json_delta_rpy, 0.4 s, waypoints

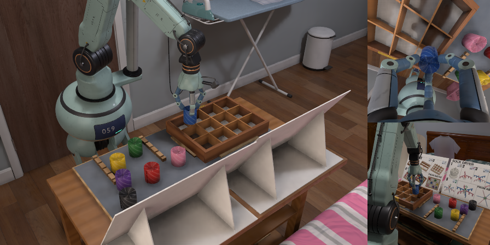R 383 170 146, 0 -2 -100, 0 -100 2, 43, tips 0 -29 146, 25 15 146, -26 14 146. Base. Camera 1298 -524 869, -67 48 -56, 59 80 -1

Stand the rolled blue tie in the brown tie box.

{"arm": {"position": {"x": 25.6, "y": 126.7, "z": -8.5}, "rotation": {"roll": 0.4, "pitch": 0.0, "yaw": 0.0}, "grip": 0.20, "thumb": {"thumb_x": 0.0, "thumb_y": 7.7, "thumb_z": -2.4}, "index": {"index_x": -9.0, "index_y": -3.0, "index_z": -3.0}, "middle": {"middle_x": 10.7, "middle_y": -6.0, "middle_z": -3.6}}, "base": {"forward": -0.1, "left": 0.0, "turn_left": 0.0}}
